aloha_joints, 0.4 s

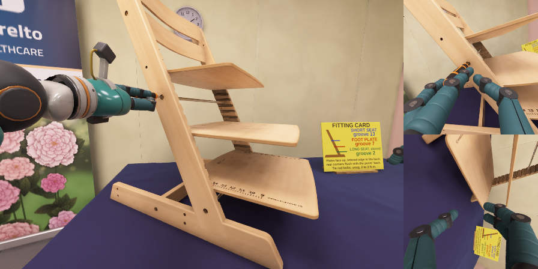R joints 33 104 -52 120 -1 -12 96, 492 -390 239, 83 25 -49, 47 15 87, 46, tips 0 -32 145, 12 31 147, -12 31 146. L joints 32 15 -7 120 8 -47 85, 591 131 385, 95 -30 5, -27 -91 -32, 24, tips 0 13 146, 12 -2 154, -12 -53 145. Torso joints 484. Base. Head 0 9. Camera 200 -1 361, 99 0 -15, 0 -100 0
[0.563, 0.267, -0.128, 2.093, 0.142, -0.825, 1.475, 0.19, 0.000, 0.013, 0.146, 0.012, -0.002, 0.154, -0.012, -0.053, 0.145, 0.570, 1.812, -0.899, 2.099, -0.017, -0.212, 1.681, 0.36, 0.000, -0.032, 0.145, 0.012, 0.031, 0.147, -0.012, 0.031, 0.146, 0.484, 0.000, 0.000, 0.000, -0.002, 0.150]

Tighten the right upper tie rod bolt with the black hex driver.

[0.576, 0.288, -0.116, 2.088, 0.190, -0.839, 1.499, 0.22, 0.000, 0.013, 0.146, 0.012, -0.013, 0.156, -0.012, -0.051, 0.145, 0.580, 1.808, -0.909, 2.098, -0.004, -0.214, 1.667, 0.37, 0.000, -0.032, 0.145, 0.012, 0.031, 0.147, -0.012, 0.031, 0.147, 0.484, 0.000, 0.000, 0.000, -0.002, 0.150]
